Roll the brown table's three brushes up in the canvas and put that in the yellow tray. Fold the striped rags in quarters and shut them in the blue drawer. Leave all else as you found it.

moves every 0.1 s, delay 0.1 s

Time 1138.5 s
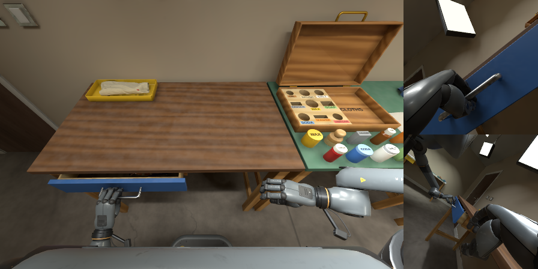C552 R560642291447583517421444526035t517521624i526572624m506572624r485572621e626536255 L415664305499540592500592460000t515459622i524451622m506452622r487446619e448611195 E500552

L502496507
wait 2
L501496509
L501496512
L501496514
R501500501 L501497516
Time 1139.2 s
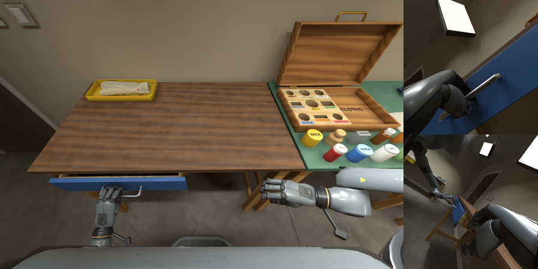C552 R560642291447583518421444525035t517521624i526572624m506572624r485572621e626537255 L415664307499540592500592460000t515459622i524451622m506452622r487446619e447612196 E500552

L502497516
L502497516
L502497516
L501497517
R501501501 L502497517e492503505
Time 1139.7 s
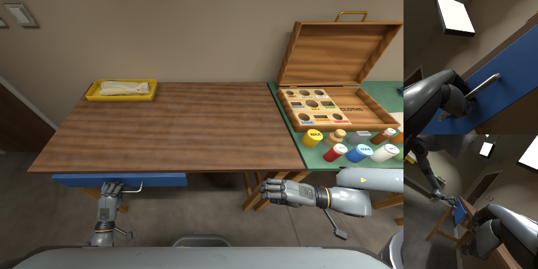C552 R561642291447583518421444525035t517521624i526572624m506572624r485572621e626536255 L415664311499540592500592460000t515459622i524451622m506452622r487446619e447614199 E500552

L502497517e492503505
L502497516e495503506
L502497516e497504507
L502497514e497503506
L502497512e498503505
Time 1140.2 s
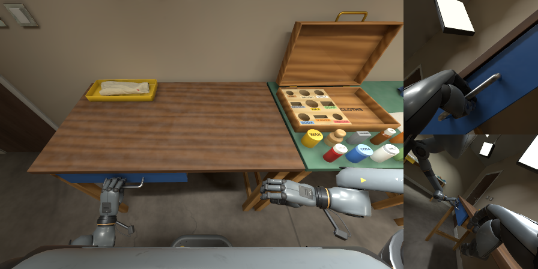C552 R561642291447583518421444526035t517521624i526572624m506572624r485572621e626536255 L415664316499540592500592460000t515459622i524451622m506452622r487446619e445615201 E500552

L502497510
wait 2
L502497509
L502497510
L502497511
L502497512
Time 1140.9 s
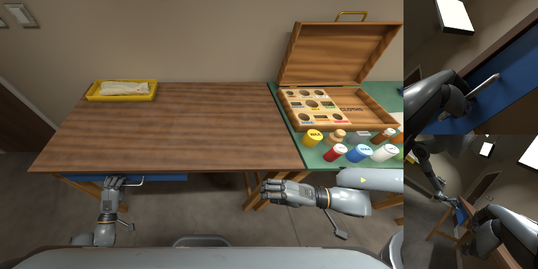C552 R561642291447583518421444525035t517521624i526572624m506572624r485572621e626537255 L415664317499540592500592460000t515459622i524452622m506452622r487446619e445615202 E500552

hold
hold
L502498507t504480491i500504498m500499499r500498501
L502498503t502498499i501491502m500493501r499490502
L502498500t502518502i502479503m500474504r498481502
L502498498t501524502i502475503m500471503r498479501
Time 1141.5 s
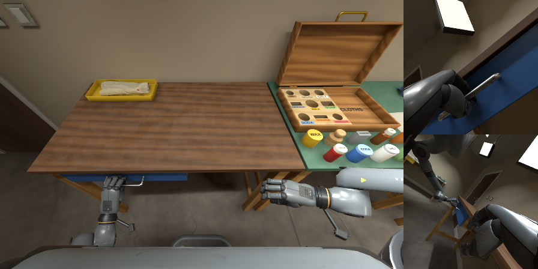C552 R561642291447583517421444526035t517521624i526572624m506572624r485572621e626536255 L416664316499540591500591460000t516459622i524449622m506449622r486442620e445615200 E500552

R500500500 L501498497t501524501i502476502m500473502r498481501
L500498500t500513500i502478501m500480501r499487500
L499499502t500505500i502482501m500485501r499492500
L500499502t500501500i501484501m500488501r500495500
Li501485501m500490502r500501500
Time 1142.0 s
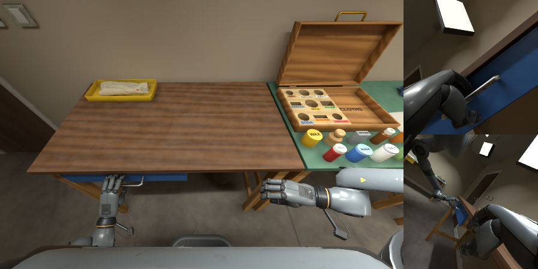C552 R561642291447583517421444526035t517521624i526572624m506572624r485572621e626537255 L415664313499541591500591459045t517485623i526425623m506422623r484419621e446614199 E500552

L500498503m500493502r500503500
Lm500495502r500504500
L500498504m500497502
L500498503i501492501m500498501
L500498502m500499501
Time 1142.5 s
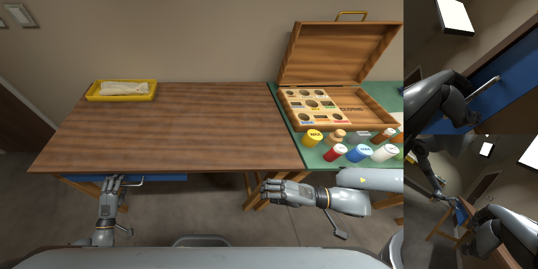C552 R560642291447583517421444526035t517521624i526572624m506572624r485572621e626536255 L415664313500541591500591459050t517485623i527419624m506418625r485422621e446614199 E500552

L500497500i501494501m500500501
L500496497m500501500
L500496493i500496500m500504499
L500496489i500501500m500504499
L500495487i499507499e500493489
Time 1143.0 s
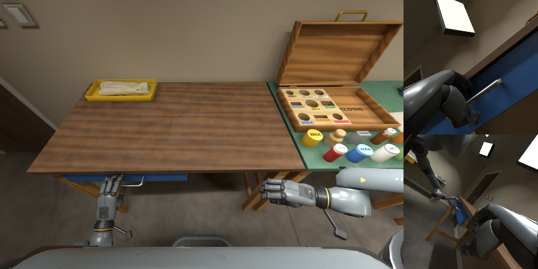C552 R560642291447583517421444526035t517521624i526572624m506572624r485572621e626536255 L415661309500541591500591459051t517485623i527414625m506420625r485422621e447612196 E500552

L500496486i499508500m500502500
L499495487
L499495487
L499495487
L499495488
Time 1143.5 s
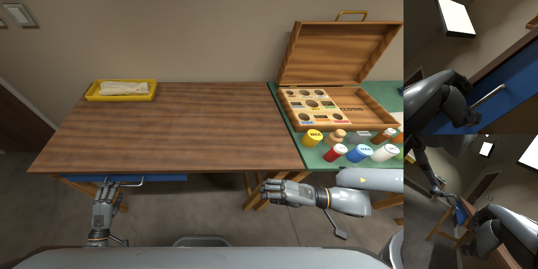C552 R560642291447583517421444526035t517521624i526572624m506572624r485572621e626536255 L415659302500541591500591459046t517485623i526422625m506422625r485422621e448608190 E500552

L499496490
L500498493
L500499497
hold
hold
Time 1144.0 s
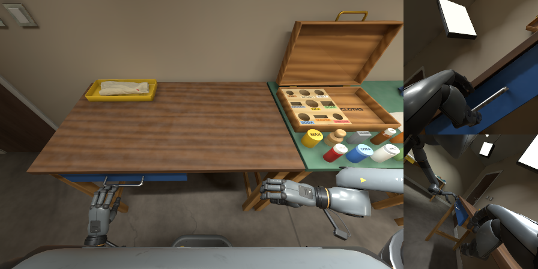C552 R560642291447583517421444526035t517521624i526572624m506572624r485572621e626536255 L415658299500541591500591459046t517485623i526422625m506422625r485422621e449607188 E500552

Rt500497500i500504500m500503500r500503500 L499499497t500503500i500497499m500497500r500497500
Rt500491500i501509500m500509500r499509500 L498499494t500508500i501492499m500491500r499492500
Rt500486500i501514500m500514500r499513500 L498498491500501500500t500513500i501487500m500486500r499487500
Rt500483500i502516500m500516500r499515500 L498498489t500517500i502484500m500484500r499485500e496495494
Rt500482500i502517500m500517500r499516500 L497498488500501500500t500516500i502483500m500483500r499484500
Rt500482499i501514501m500517500r498517500 L497498488500501500500t500515499i501486499m500484500r499487500
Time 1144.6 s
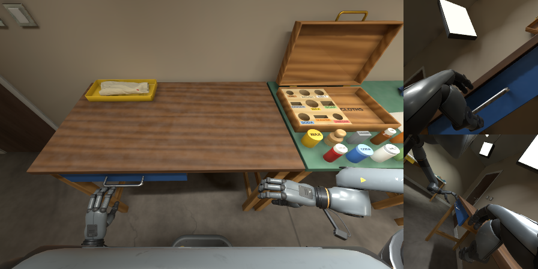C552 R560642291447583517421444526073t517502624i528592625m506592625r483591621e626536255 L414657294501541591500591459084t517503624i528402625m506403625r483404621e448604186 E500552

Rt500485498i501511500m500515500r499514500 L497498488t500510498
Ri501506499 L497498488500501500500i500497499r499494500
Ri501505498r500505500 L497498488500501500500
L497498488
Rm500501500r500502500 L497498488500501500500
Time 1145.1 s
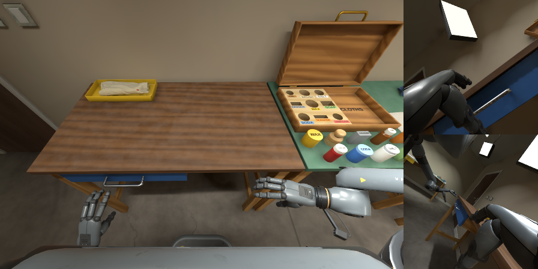C552 R560642291447583517421444526096t517487622i529601625m506606625r482606621e626536255 L413656288502541591499591459096t517513622i529396624m506393625r482393621e449602183 E500552

L496498488e496494494
L497497488
L497498488500501500500
L497498488
L497498488500501500500
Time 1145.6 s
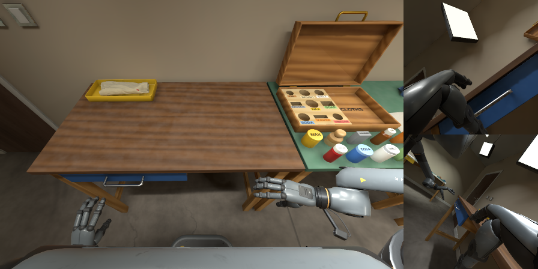C552 R560642291447583517421444526096t517487622i529602625m506607625r482607621e626537255 L411655281504541591498591459096t517513622i529396624m506393625r482393621e448599180 E500552

L498498491
L499499494
L499500497
L499500499
hold
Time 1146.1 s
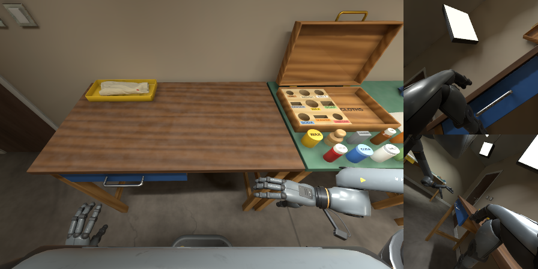C552 R560642291447583517421444526096t517487622i529602625m506607625r482607621e626537255 L410654278504541591498591459096t517513622i529396624m506393625r482393621e448598179 E500552

hold
hold
hold
hold
hold
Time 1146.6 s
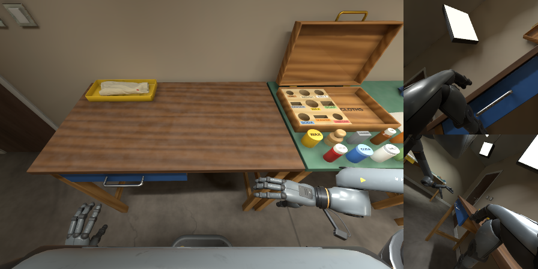C552 R560642291447583517421444526096t517487622i529602625m506607625r482607621e626537255 L410654278504541591498591459096t517513622i529396624m506393625r482393621e448598179 E500552

hold
hold
hold
hold
hold
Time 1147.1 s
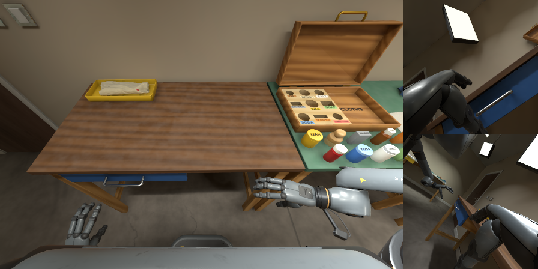C552 R560642291447583517421444526096t517487622i529602625m506607625r482607621e626537255 L410654278504541591498591459096t517513622i529396624m506393625r482393621e448598179 E500552

done
